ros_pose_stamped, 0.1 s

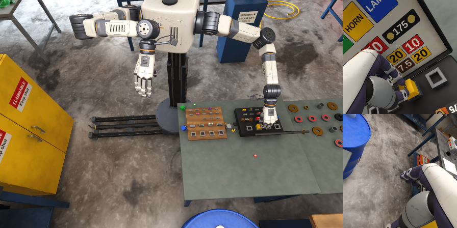R 521 18 1381, 0 0 -100, 100 0 0, 96, tips 15 -12 123, 21 106 124, 4 106 125, -13 107 122, -28 104 102. L 392 624 981, 0 0 -100, -96 -26 0, 0, tips 15 -36 124, 16 -58 125, 7 -44 74, -10 -40 66, -22 -39 59. Base. Camera 1008 240 2019, -48 -14 -86, -22 98 -4
right_pose: {position: {x: 0.5206, y: 0.0180, z: 1.3807}, orientation: {x: -0.707, y: -0.707, z: 0.000, w: 0.000}}
right_gripper: {position: 0.0960}
right_thumb: {thumb_x: 0.0150, thumb_y: -0.0120, thumb_z: 0.1231}
right_index: {index_x: 0.0211, index_y: 0.1056, index_z: 0.1242}
right_middle: {middle_x: 0.0040, middle_y: 0.1063, middle_z: 0.1253}
right_ring: {ring_x: -0.0125, ring_y: 0.1067, ring_z: 0.1216}
right_little: {little_x: -0.0281, little_y: 0.1044, little_z: 0.1022}
left_pose: {position: {x: 0.3921, y: 0.6239, z: 0.9808}, orientation: {x: 0.795, y: -0.607, z: 0.002, w: 0.000}}
left_gripper: {position: 0.0000}
left_thumb: {thumb_x: 0.0148, thumb_y: -0.0358, thumb_z: 0.1244}
left_index: {index_x: 0.0158, index_y: -0.0579, index_z: 0.1254}
left_middle: {middle_x: 0.0066, middle_y: -0.0436, middle_z: 0.0739}
left_ring: {ring_x: -0.0102, ring_y: -0.0400, ring_z: 0.0657}
left_little: {little_x: -0.0217, little_y: -0.0390, little_z: 0.0594}
base: {forward: 0.0000, left: 0.0000, turn_left: 0.000}

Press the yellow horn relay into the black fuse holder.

right_pose: {position: {x: 0.5209, y: 0.0188, z: 1.3803}, orientation: {x: -0.707, y: -0.707, z: 0.000, w: 0.000}}
left_pose: {position: {x: 0.3817, y: 0.6251, z: 0.9595}, orientation: {x: 0.794, y: -0.607, z: -0.009, w: 0.017}}
left_thumb: {thumb_x: 0.0149, thumb_y: -0.0358, thumb_z: 0.1247}
left_index: {index_x: 0.0158, index_y: -0.0587, index_z: 0.1257}
left_middle: {middle_x: 0.0057, middle_y: -0.0431, middle_z: 0.0732}
left_ring: {ring_x: -0.0104, ring_y: -0.0400, ring_z: 0.0649}
left_little: {little_x: -0.0215, little_y: -0.0390, little_z: 0.0594}
base: {forward: 0.0000, left: -0.0001, turn_left: 0.000}
